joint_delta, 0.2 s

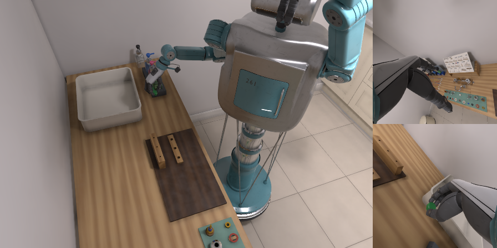R joints -41 4 65 127 52 -67 -15, 121 -533 162, 0 0 -100, 87 -50 0, 17, tips 15 30 124, 24 62 126, 6 62 125. L joints 152 -8 -61 20 68 -110 27, 415 60 867, 19 0 -98, -98 0 -19, 96, tips 15 12 123, 21 -106 124, 4 -106 125. Torso joints 436. Base. Camera 1007 134 1133, -59 -31 -75, -47 88 0

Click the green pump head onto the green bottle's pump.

R530470541521394468640485t505532486i496480492m499486494 L500500500499500500499500
